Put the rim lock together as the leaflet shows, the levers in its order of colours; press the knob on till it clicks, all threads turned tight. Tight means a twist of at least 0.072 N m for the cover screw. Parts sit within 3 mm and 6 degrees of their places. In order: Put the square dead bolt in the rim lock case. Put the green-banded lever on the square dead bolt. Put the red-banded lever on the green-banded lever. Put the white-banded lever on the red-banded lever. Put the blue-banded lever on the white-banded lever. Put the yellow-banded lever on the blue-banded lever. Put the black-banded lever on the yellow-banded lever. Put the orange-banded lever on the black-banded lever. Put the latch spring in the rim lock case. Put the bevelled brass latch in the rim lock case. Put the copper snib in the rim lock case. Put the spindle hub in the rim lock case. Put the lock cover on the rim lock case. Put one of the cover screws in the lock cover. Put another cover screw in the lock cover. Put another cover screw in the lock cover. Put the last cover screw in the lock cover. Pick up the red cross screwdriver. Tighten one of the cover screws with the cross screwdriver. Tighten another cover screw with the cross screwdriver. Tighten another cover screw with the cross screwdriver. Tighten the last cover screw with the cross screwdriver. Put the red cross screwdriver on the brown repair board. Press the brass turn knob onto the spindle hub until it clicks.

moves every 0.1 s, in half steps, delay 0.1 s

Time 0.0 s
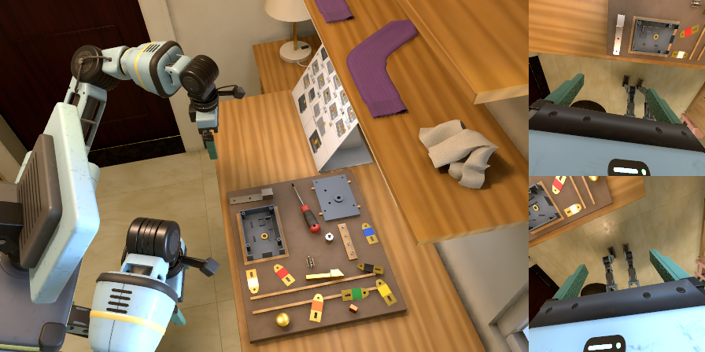C551 R450708350500600501503501400110e430670277 L461710458500600500503500400110e390666487

hold
L485500501
L460500499
L432500499
L409500497
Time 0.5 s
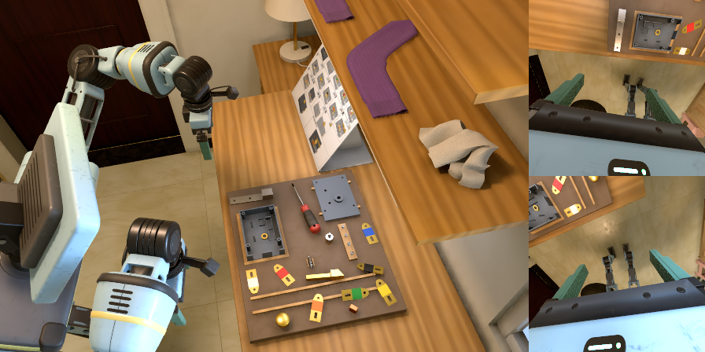C551 R450709350500600501503501400110e430670277 L455710458500600500504500400110e387667489

L398500497
L396500498
L402500499
L413500499
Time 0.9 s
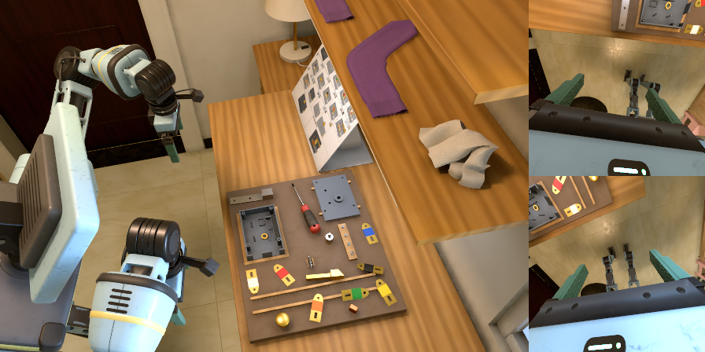C551 R450708350500600501503501400110e430670277 L433710457501600500504500400110e372673497

L432500498
L453500499
L475500499
L491500501
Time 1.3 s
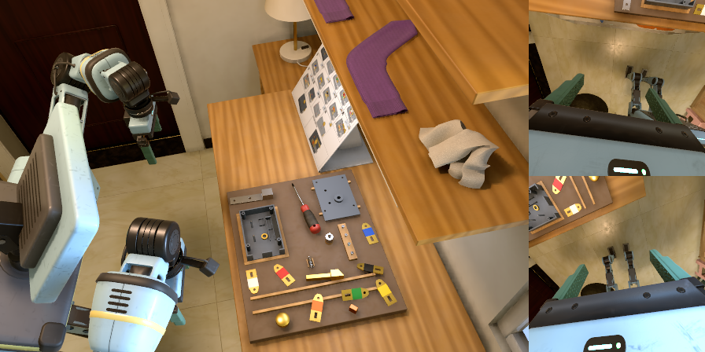C551 R450708350500600501503501400110e430670277 L420710457501600500503500400110e364682503

hold
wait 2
B501501500
B503504501
B507509502
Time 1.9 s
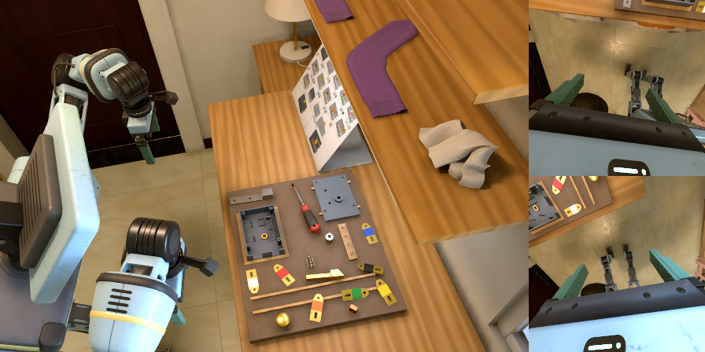C551 R450708350500600501503501400110e430670277 L420710457500600500503500400110e364682503

B510514502
B513518503
B516521504
L500500500 B519525504
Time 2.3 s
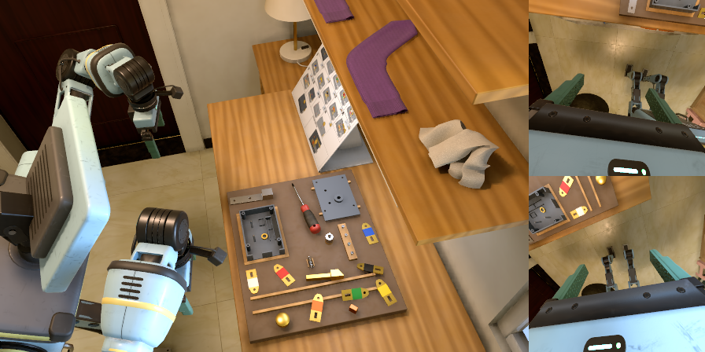C551 R454708356500600501503501400110e434670283 L423710463500600500504500400110e367682509

B521528504
B523531505
B525533506
B526535506
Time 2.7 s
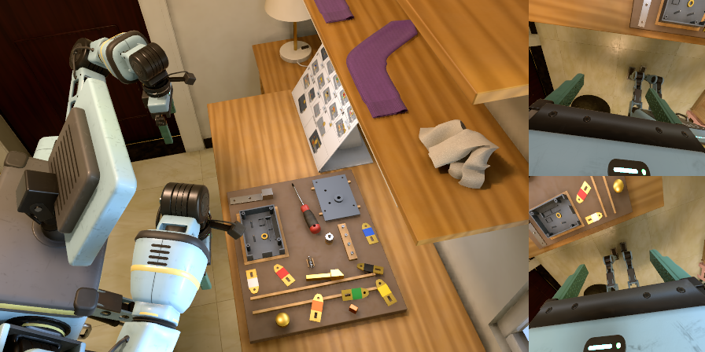C551 R463708370500600501505501400110e444670297 L430710476500600500506500400110e373682521

B527537506
B528537506
B528537506
B528537506
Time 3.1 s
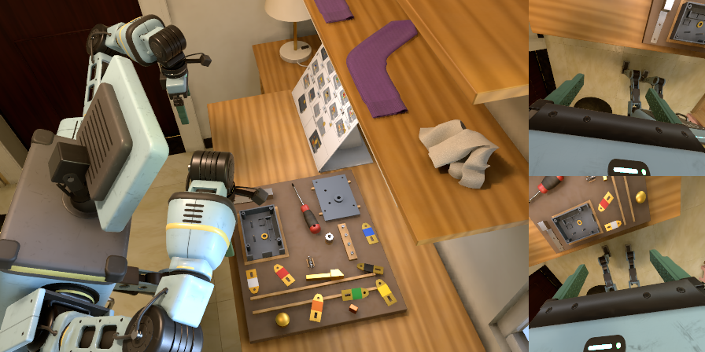C551 R474708389500600501507501400110e457670315 L439710495500600500507500400110e382682538

B527537506
B526535506
B524533506
B523530506
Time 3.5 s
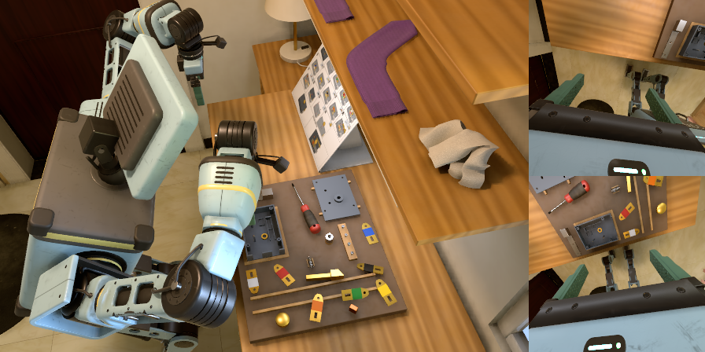C551 R485709408500600500508500400110e469670334 L448710513500600500509500400110e390682556

B521528505
B519525504
B516521503
B513517503
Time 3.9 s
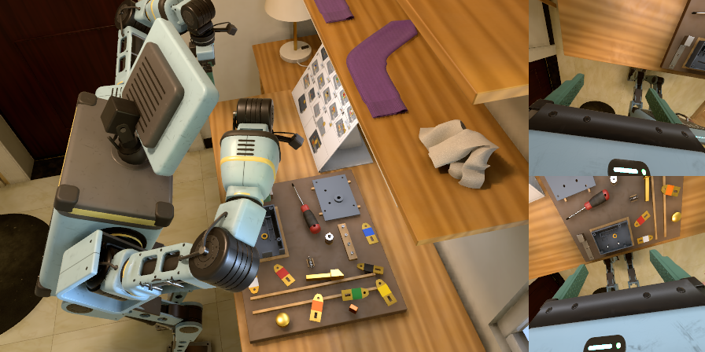C551 R493709423500600500510500401110e478670349 L455710527500600500511500401110e396682569

B510513502
B506509501
B503504501
hold
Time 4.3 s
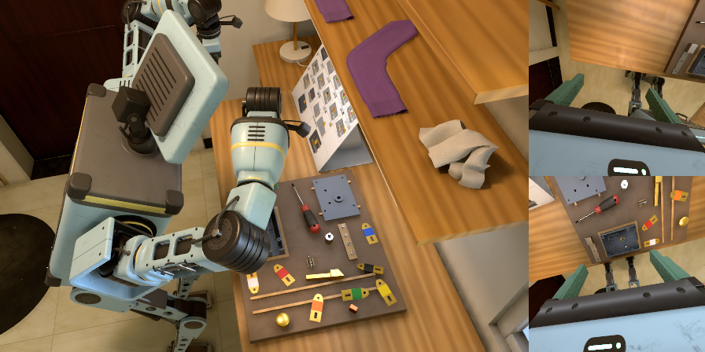C551 R497709430500600500511500401110e483670356 L458710534500600500511500401110e399682576

hold
hold
hold
R500504504500500500460
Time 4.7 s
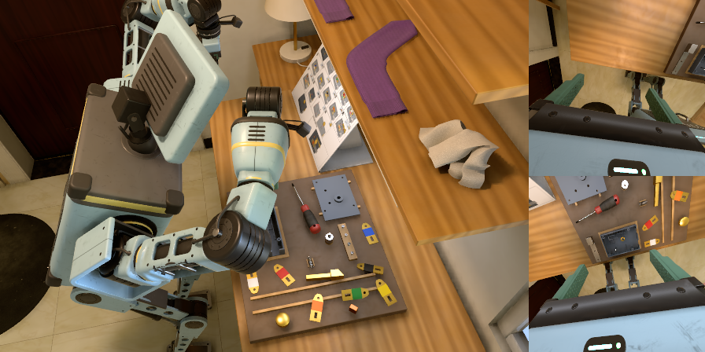C551 R497708430500600501511501401110e483670356 L458710534500600500512500401110e399682576

R497524512500500500460
R492548525500500500460
R488570539500500500460
R486586547500500500465e521524535
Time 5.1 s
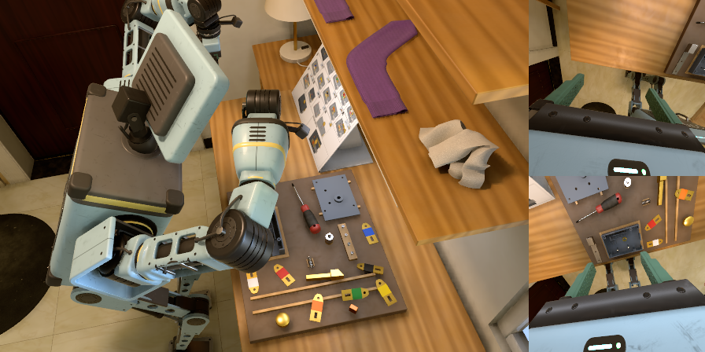C551 R496714433500600501511501401073e485672358 L458710534500600500512500401110e399682576

R487594551e520524541
R486596553
R484594552
R484594552
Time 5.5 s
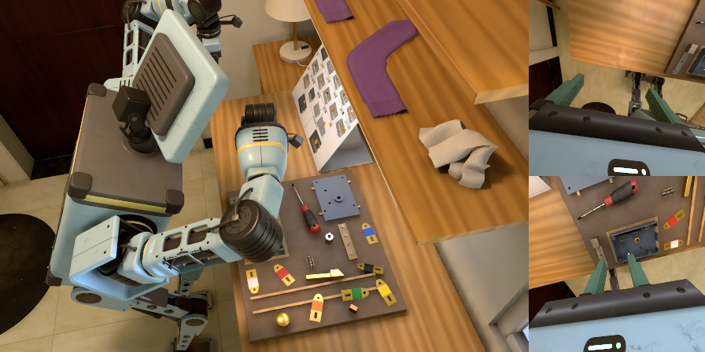C551 R493734444500600500511500401038e489678367 L458710535500600500512500401110e399682576

R487594551
R487592551500498500500e513540560
R486584547e509536555
R490572540e506534547
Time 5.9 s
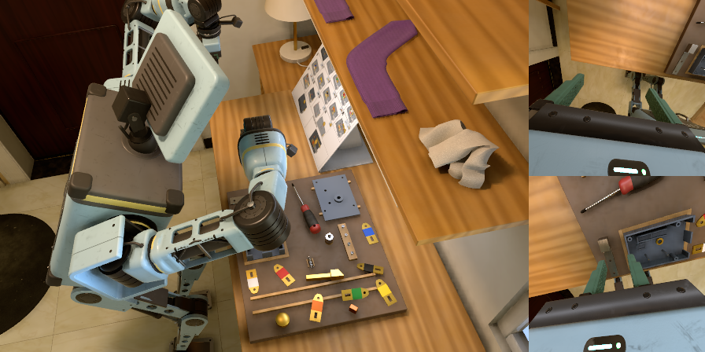C551 R490755455500600500511500401038e493688380 L458710534500600500512500401110e399682576

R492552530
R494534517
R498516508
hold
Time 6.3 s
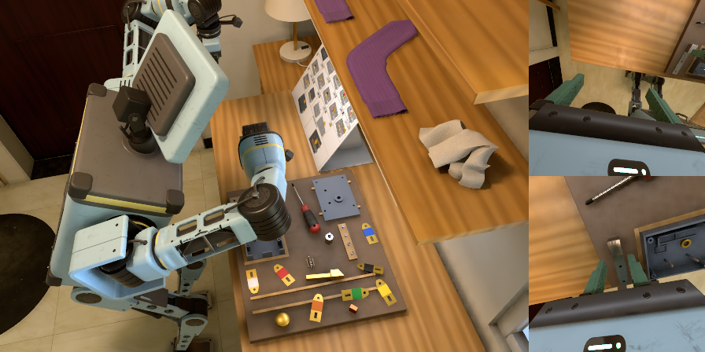C551 R488767462500600500511500401038e494694388 L458710535500600500512500401110e399682576

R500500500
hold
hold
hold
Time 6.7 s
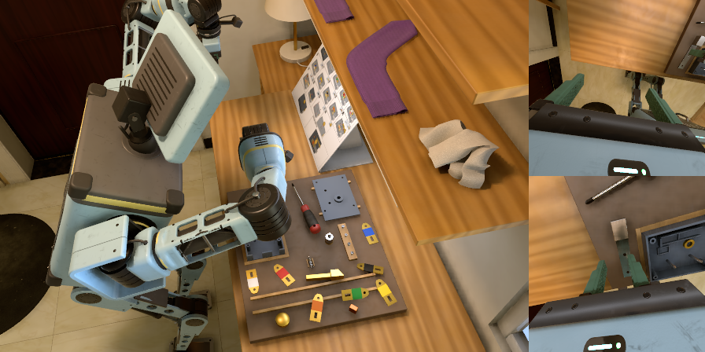C551 R488767462500600500511500401038e494694388 L458710534500600500512500401110e399682576

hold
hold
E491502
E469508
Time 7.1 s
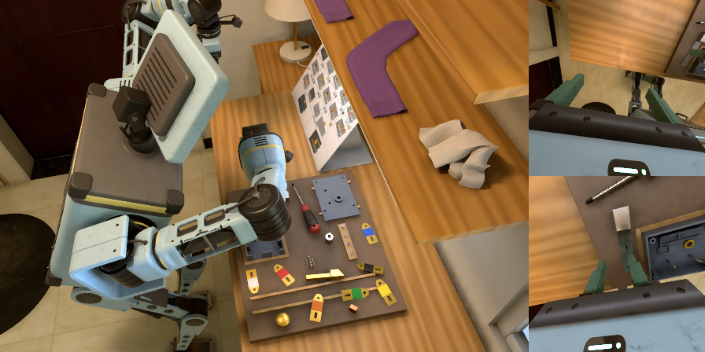C551 R488767462500600500511500401038e494694388 L458710535500600500512500401110e399682576

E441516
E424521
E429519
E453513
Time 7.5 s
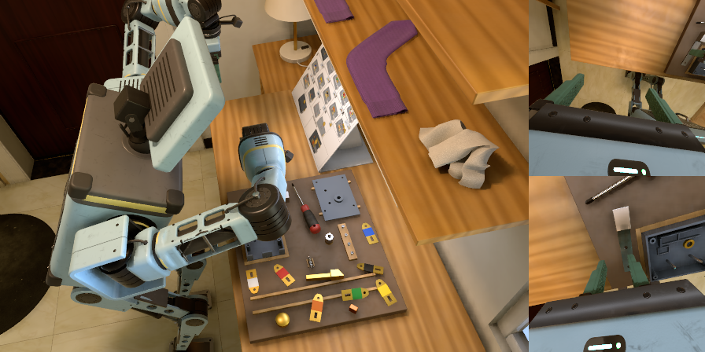C551 R488767462500600500511500401038e494694388 L458710534500600500512500401110e399682576

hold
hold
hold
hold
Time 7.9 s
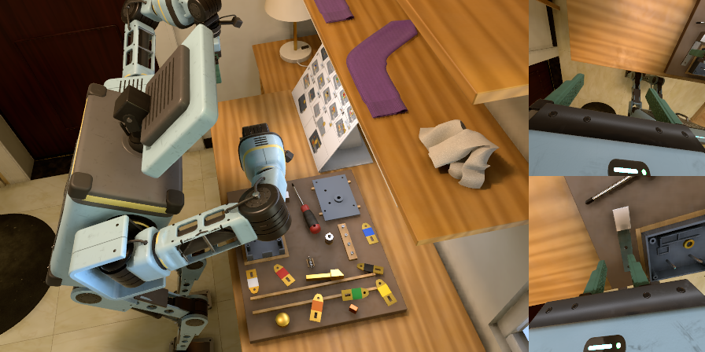C551 R488767462500600500511500401038e494694388 L458710535500600500512500401110e399682576

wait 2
R517500493500502500500
R535500487
R548500484500504500500
R548500484
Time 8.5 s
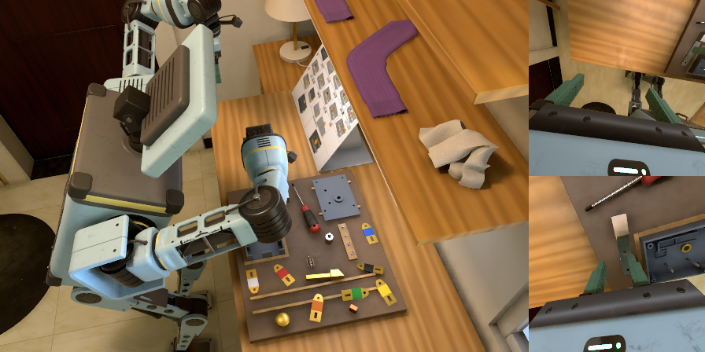C551 R492767461500600500511500401038e495695386 L458710535500600500512500401110e399682576

R537500487500502500500
R525500490
R512500495500502498500
hold
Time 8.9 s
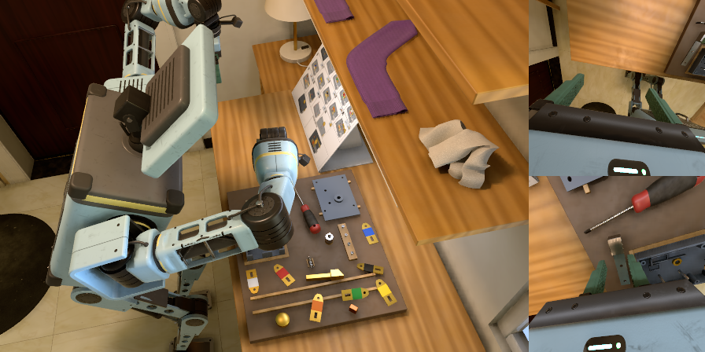C551 R500767458500600500508500400038e496696383 L458710535500600500512500401110e399682576

hold
R500522500
R502542500
R500548500498500502500
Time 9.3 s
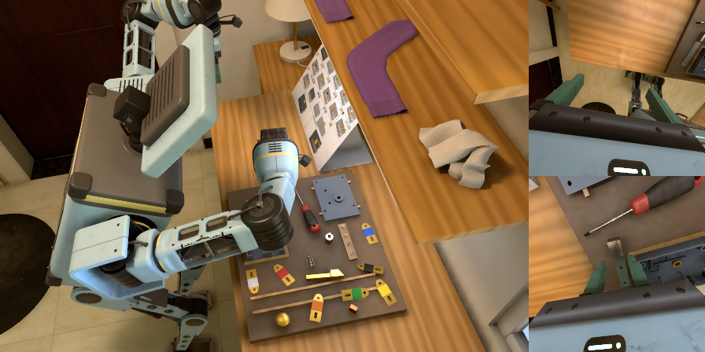C551 R501769458501600500508500400038e496697383 L458710535500600500512500401110e399682576

R500542502
R500532500
R500522500
R500510500
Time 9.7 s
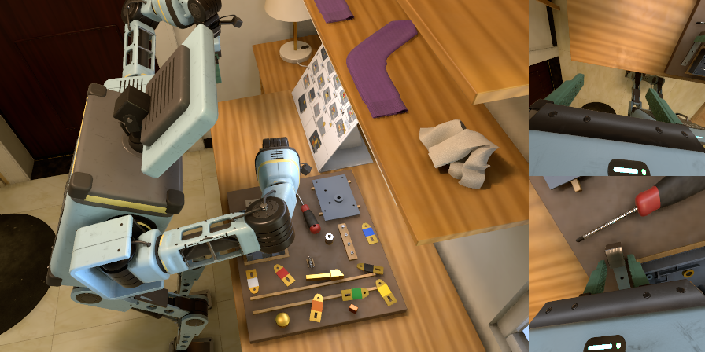C551 R501778458500600499508499400038e497702385 L458710535500600500512500401110e399682576

hold
R500500500
R500500500500500500480e500490500
Re498494500
